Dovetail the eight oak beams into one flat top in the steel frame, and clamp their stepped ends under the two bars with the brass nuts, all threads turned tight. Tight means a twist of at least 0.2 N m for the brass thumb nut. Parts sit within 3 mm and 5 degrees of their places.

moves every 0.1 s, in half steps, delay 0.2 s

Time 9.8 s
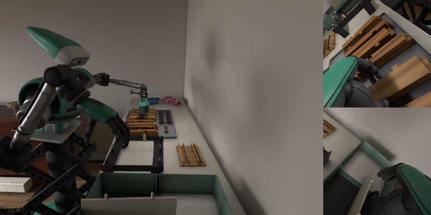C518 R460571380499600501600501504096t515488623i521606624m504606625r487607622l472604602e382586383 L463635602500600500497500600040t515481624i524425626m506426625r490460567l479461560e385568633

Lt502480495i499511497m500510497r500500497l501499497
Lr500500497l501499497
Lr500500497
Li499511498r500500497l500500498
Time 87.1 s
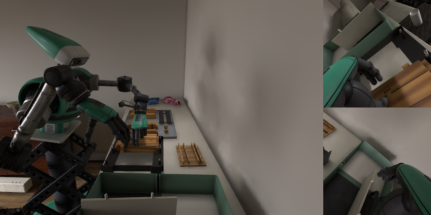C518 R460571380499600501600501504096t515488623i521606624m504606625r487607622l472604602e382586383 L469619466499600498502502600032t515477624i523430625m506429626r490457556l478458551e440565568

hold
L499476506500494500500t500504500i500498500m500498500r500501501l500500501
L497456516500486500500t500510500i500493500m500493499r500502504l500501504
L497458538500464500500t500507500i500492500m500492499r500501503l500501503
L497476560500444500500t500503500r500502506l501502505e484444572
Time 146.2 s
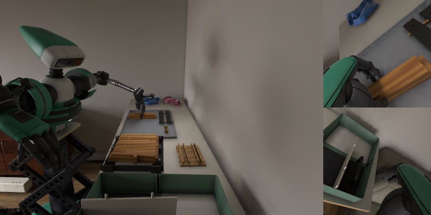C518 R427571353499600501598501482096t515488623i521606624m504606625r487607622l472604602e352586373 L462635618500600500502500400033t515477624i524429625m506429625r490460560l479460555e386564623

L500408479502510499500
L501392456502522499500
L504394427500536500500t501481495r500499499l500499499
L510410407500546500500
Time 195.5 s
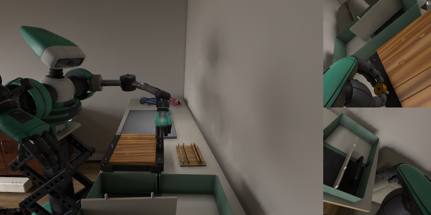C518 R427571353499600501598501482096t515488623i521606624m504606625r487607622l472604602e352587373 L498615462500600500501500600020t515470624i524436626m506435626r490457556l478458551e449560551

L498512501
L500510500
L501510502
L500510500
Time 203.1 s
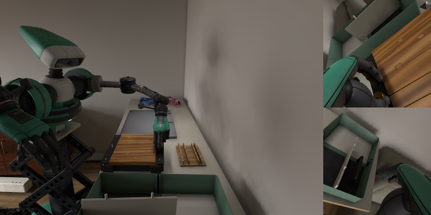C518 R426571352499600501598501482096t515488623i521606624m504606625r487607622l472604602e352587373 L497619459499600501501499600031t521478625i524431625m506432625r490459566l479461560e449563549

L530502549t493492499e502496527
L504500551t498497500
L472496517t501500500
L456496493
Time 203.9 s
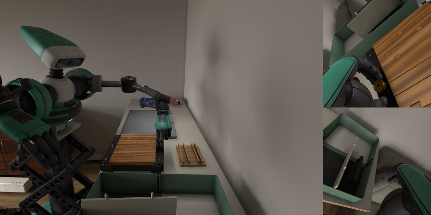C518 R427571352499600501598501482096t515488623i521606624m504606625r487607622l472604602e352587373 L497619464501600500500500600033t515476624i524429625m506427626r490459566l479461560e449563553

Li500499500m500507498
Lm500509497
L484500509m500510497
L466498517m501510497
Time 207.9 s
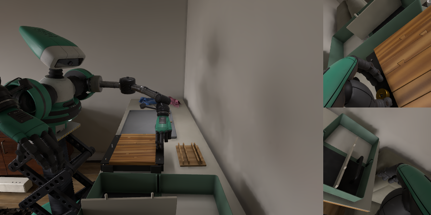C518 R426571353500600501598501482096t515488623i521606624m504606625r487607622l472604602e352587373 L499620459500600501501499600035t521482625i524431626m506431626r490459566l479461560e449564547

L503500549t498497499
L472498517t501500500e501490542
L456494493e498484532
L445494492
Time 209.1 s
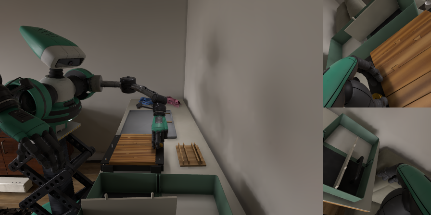C518 R427571353499600501598501482096t515488623i521606624m504606625r487607622l472604602e352587373 L495620458499600500501500600030t517477625i524431625m506432625r490459566l479461560e449563551

L550502518e498508473
L535500552t490491498e500502527
L506502551t497495499
L471498515t500499500
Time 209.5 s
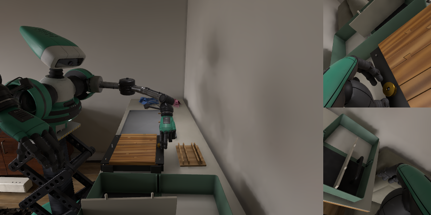C518 R427571353499600501598501482096t515488623i521606624m504606625r487607622l472604602e352587373 L504620461500600500501500600031t515478625i524431625m506431625r490459566l479461560e448564543

L455494491
L444492490
L435492500
L442490516i502507499
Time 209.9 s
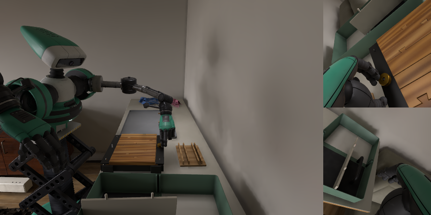C518 R428571353499600501598501482096t515488623i521606624m504606625r487607622l472604602e352587373 L502620465501600500499500600032t514475624i521425626m506431625r490459566l479461560e449564552

L461496489e500490506
L499498450i500501500m500507499e505494448
L511502442m500502500
L507500468
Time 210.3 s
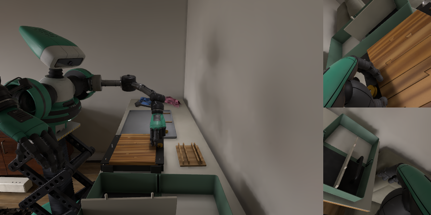C518 R426571353500600501598501482096t515488623i521606624m504606625r487607622l472604602e352587373 L492619461500600500501500600029t515476624i524432625m506431625r490459566l479461560e449562554

Lm500499500
L499496503
hold
L514504506
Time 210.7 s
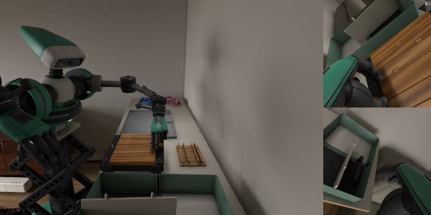C518 R427571353499600501598501482096t515488623i521606624m504606625r487607622l472604602e352587373 L493619457500600500501500600029t515476624i524431625m506431625r490459566l479461560e449562550

L534510514
L547508508
L553506496
L548502514
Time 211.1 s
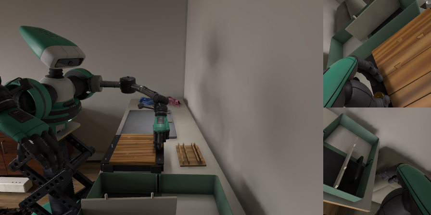C518 R426571353500600501598501482096t515488623i521606624m504606625r487607622l472604602e352587373 L497620459500600500501500600031t521477625i524431625m506431625r490459566l479461560e449563549

L540502554t486493499
L512502551t486492498
L475500514t497498499e500490540
L460496485500476500500t500500501e501474537
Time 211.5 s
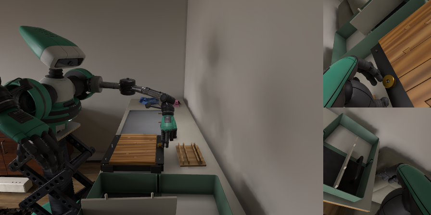C518 R427572352499600501598501482096t515488623i521606624m504606625r487607622l472604602e352587373 L505621465500600500500500600030t516476624i524431625m506431625r490459566l479461560e449565546

L458496473501444502500t503501501
L462496474499428503500i503499500
L482494491498424501500
L496498499498426501500e492426494
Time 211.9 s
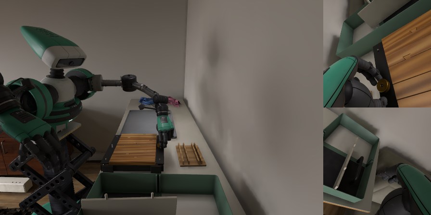C518 R427571353499600501598501482096t515488623i521606624m504606625r487607622l472604602e353587373 L499620462500600501474499597030t514476625i523430625m506431625r490459566l479461560e449561554

L502502499500426500500
L501500497500436500500
L497498497498464501500
L497498499500488500500
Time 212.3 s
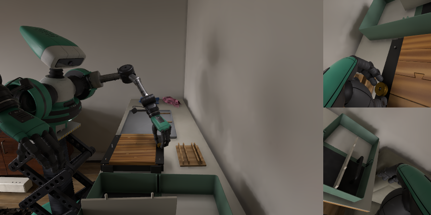C518 R427571353499600501598501482096t515488623i521606624m504606625r487607622l472604602e352587373 L499620462500600500428500570029t514475624i524431625m506431625r490459566l479461560e447546554

Lt503502500
L497500499500500500500t503503500
hold
Lt503504500
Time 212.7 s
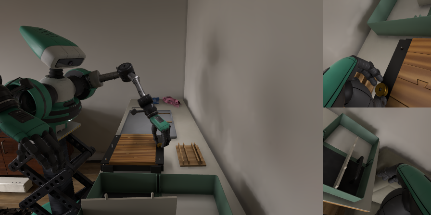C518 R427571353499600501598501482096t515488623i521606624m504606625r487607622l472604602e352587373 L499620462500600500422500562028t514474624i524431625m506431625r490459566l479461560e447544552

Lt502498501i500504500m500504500
Lm500505500
Li500504500
Lt501499500i500505500m500505500
Lt501501500m500505500
Lt501497499i499501499m500501499
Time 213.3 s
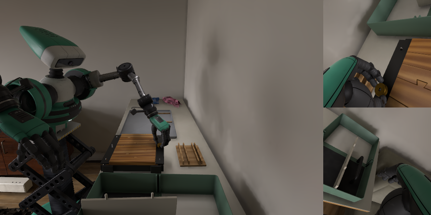C518 R427571353499600501598501482096t515488623i521606624m504606625r487607622l472604602e352587373 L498620462500600500422500562022t514472624i524435625m506435625r490459566l479461560e447544552

Lt503482495i498506498m500506497r500500498l500499498
Lt504470489i498512496m499511494r500500497l501500497
Lt505465485i498516494m499515493
Lt505469487r500500497l501499497
Lt504477492i498513496m500511496r500500497l501499497
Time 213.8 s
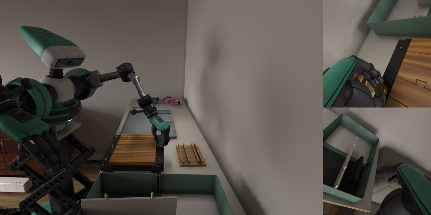C518 R427571353499600501598501482096t515488623i521606624m504606625r487607622l472604602e352587373 L498620462500600500422500562017t514469624i524436625m506437625r490459564l479461557e447544552

Li498512496
Lr500500497l500500498
L500500500500504500500l500500498
L500500500500516500500r500499497l500500498
L500500500500526500500l500499498
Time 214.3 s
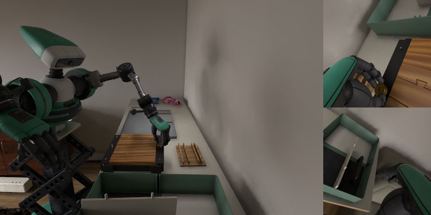C518 R427571353499600501598501482096t515488623i521606624m504606625r487607622l472604602e352587373 L498620462500600500422500562017t514469624i524437625m506437625r490460560l479460554e447544552

L500500500500532500500r500499498
L498500501500532500500t502475490i497513496m500511495
L497500499500532500500t501472489i497515495m500512495r499499499l500499499
L497500499500532500500t500469487i497517494m500513494r499499499
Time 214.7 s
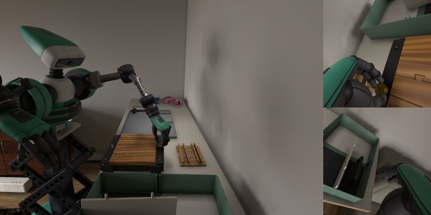C518 R427571353499600501598501482096t515488623i521606624m504606625r487607622l472604602e352587373 L499620462500600500433500574017t516469624i524436625m506438625r490459557l479459552e447547554

L497500499500532500500t499468485i497519493m500514493
L496500499500532500500t497468485r500499499
L495500497500532500500t495468486m500513494
L495500497501530502500e501520496
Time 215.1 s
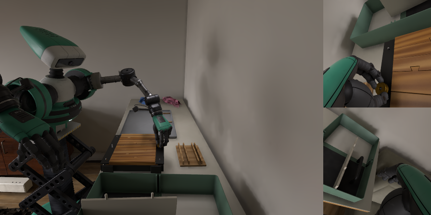C518 R427571353499600501598501482096t515488623i521606624m504606625r487607622l472604602e352587373 L499620462501600500453500589016t521468624i524435625m506439625r490458556l478458551e448554557

L495500497501522502500
L495500497501514502500t493469486
L493500498500512500500
L493500498500512500500t491469486i498519493
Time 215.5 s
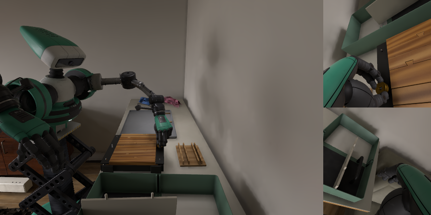C518 R427571353499600501598501482096t515488623i521606624m504606625r487607622l472604602e352587373 L499620462500600500469500595016t521468624i523435625m505440625r490457556l478458551e449557556

L493500498501512502500
L493500498501512502500
L493500498501512502500t490469486
L493500498501514502500
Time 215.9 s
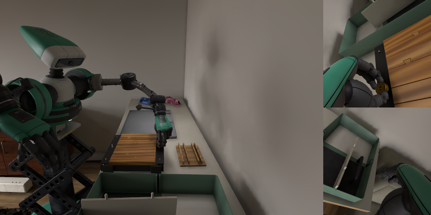C518 R427571353499600501598501482096t515488623i521606624m504606625r487607622l472604602e352587373 L499620462501600500476500597016t520468624i524435625m505440625r490457556l478458551e449558555

L493500498501514502500t489469486
L493500498501512502500
L493500498501512502500
L493500498501512502500t489469485
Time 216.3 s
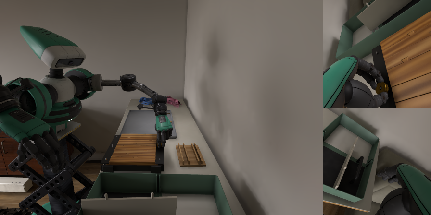C518 R427571353499600501598501482096t515488623i521606624m504606625r487607622l472604602e352587373 L499620462501600500483501599016t519468624i524435625m505439625r490457556l478458551e449560554

L493500498501514502500
L493500498503514501500
L498498501500496500500
hold
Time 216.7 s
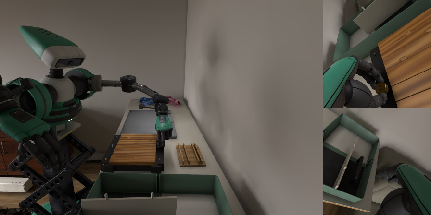C518 R427571353499600501598501482096t515488623i521606624m504606625r487607622l472604602e352587373 L499620462500600499491501600016t517469624i524435625m505439625r490457556l478458551e449562553

hold
hold
hold
Lt495484495i499509498m500507497
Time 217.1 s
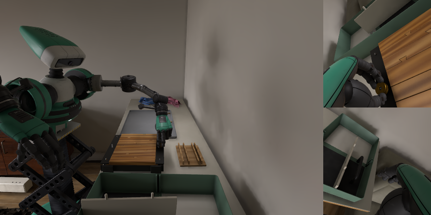C518 R427571353499600501598501482096t515488623i521606624m504606625r487607622l472604602e352587373 L499620462501600499488501599016t516469624i524435625m505439625r490457556l478458551e449562554

Lt500499500i500501500m500501500
Lt500501500i500499500m500499500
Lt500501500i500498500m500498500
Lt499502500i500498500m500497500
Lt499502500i500498500m500497500
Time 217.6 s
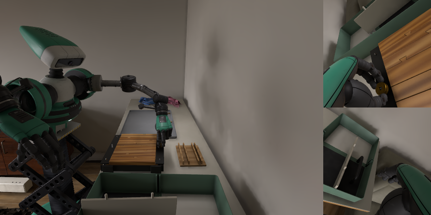C518 R427571353499600501598501482096t515488623i521606624m504606625r487607622l472604602e352587373 L499620462501600499488501599020t517471624i525434626m505438625r490457556l478458551e449562554

Lt499509500i499492500m501490500r500500503l500501503
Lt499507500i499494500m501489500r500501504
L500500500i499497500m501493500r500502507l501502506
Ll500501504
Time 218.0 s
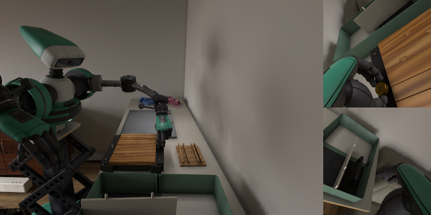C518 R427571353499600501598501482096t515488623i521606624m504606625r487607622l472604602e352587373 L499620462500600499489501599031t516476624i524428626m505431625r490457557l478459552e449562554

Lm501501500r500500503l500500503
Lr500500502l500500502
L500498500m500501500r500500502
L500494500r500501503
Lr500500502l500500501
